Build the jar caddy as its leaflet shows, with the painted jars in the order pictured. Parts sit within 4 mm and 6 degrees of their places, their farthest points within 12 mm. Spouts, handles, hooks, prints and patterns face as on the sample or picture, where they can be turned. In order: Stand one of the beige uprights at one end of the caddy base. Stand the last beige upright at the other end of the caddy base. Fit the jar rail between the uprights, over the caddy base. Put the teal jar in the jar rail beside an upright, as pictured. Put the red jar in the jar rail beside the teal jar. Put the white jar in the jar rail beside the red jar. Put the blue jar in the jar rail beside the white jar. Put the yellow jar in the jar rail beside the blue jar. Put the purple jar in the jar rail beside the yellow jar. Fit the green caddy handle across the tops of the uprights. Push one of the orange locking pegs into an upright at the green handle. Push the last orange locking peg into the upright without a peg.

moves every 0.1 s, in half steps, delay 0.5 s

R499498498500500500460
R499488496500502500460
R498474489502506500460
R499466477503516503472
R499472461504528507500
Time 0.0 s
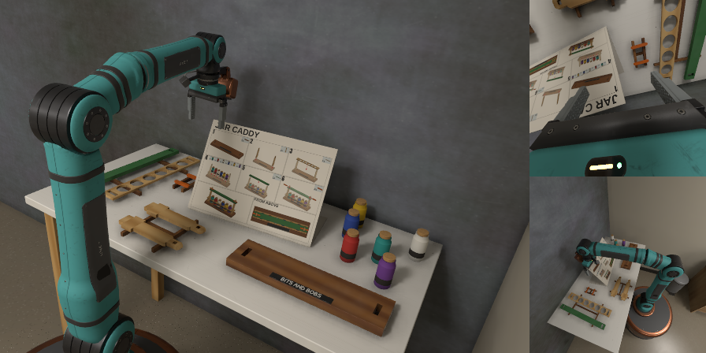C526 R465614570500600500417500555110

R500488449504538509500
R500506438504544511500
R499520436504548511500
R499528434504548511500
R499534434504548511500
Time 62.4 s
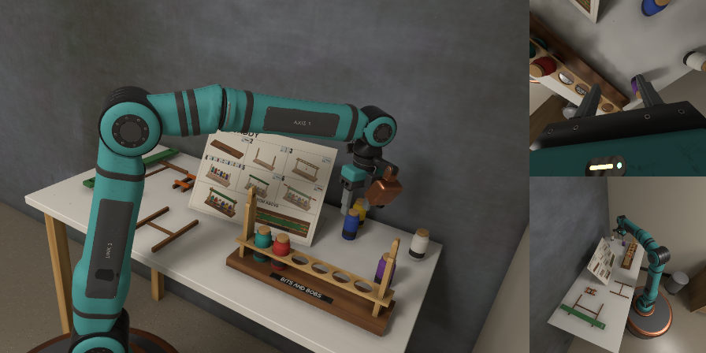C526 R578635486500600499588500547063

R629544535
R618558532502502499500
R592562526
R562558517
R531542509
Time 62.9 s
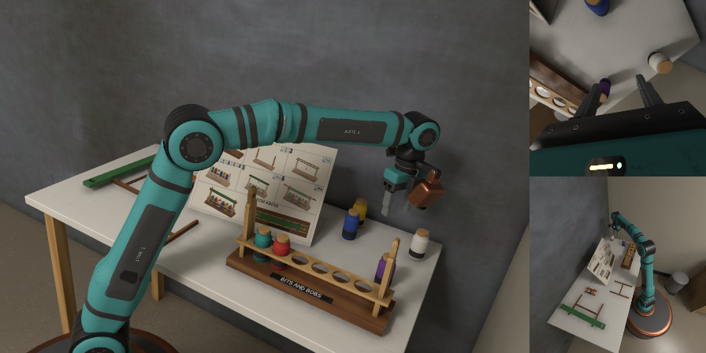C526 R604638494499600499589501546063

R510524502
hold
hold
R498498500
hold
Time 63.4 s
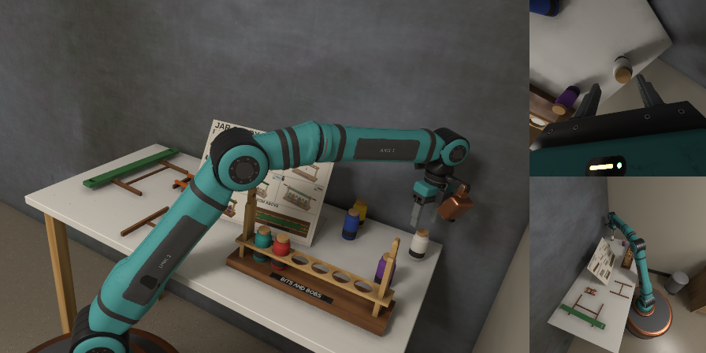C526 R628651500499600500589501545063

hold
hold
R498494500
R496494499
hold
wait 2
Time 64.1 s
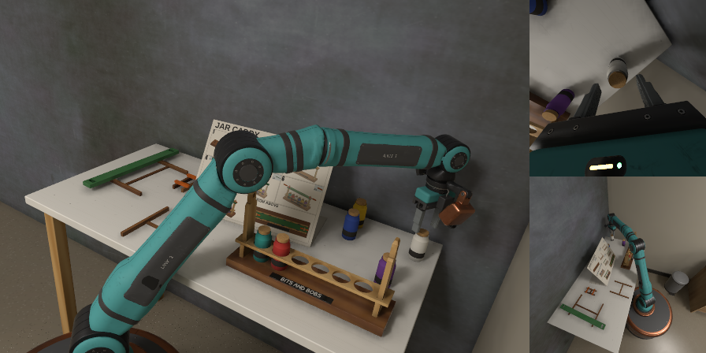C526 R629654501500600500589500545063

R498514501498500500500
R496532501
R496548501499500498500
R498554500
R498546500
R498536500
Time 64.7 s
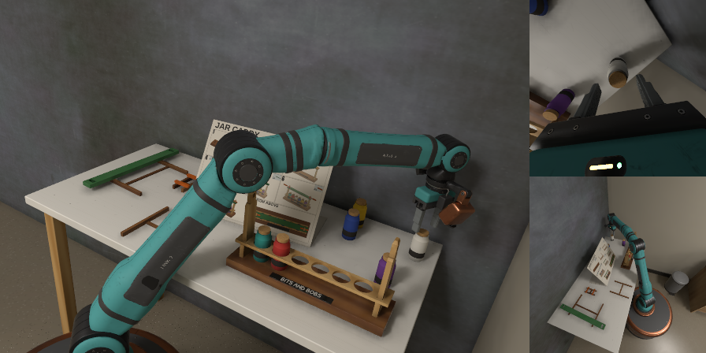C526 R629654501500600500589500545063

R498520500
hold
R496500499
R496498499500500500460
R496496499500500500460
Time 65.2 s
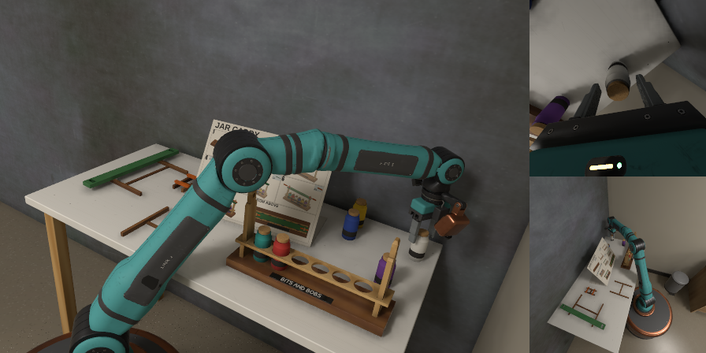C526 R629664501501600499589500545063

R498496500500500500460
hold
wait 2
R496496499500500500460
R496496499500500500490
R496496499500500500490
